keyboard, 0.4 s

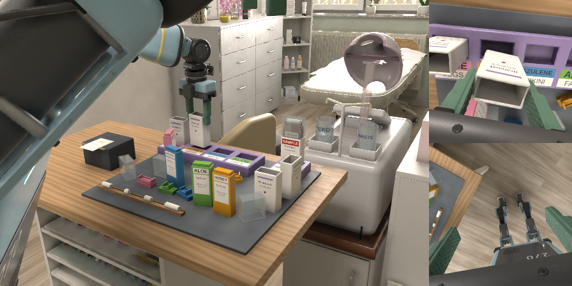R 56 28 529, 0 100 0, 17 0 -99, 110. L -61 397 1204, 1 100 0, 75 0 -66, 58. Base. Camera 534, -1 37 93, 100 4 0

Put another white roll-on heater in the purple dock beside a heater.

L> d2 w13 q6 x3
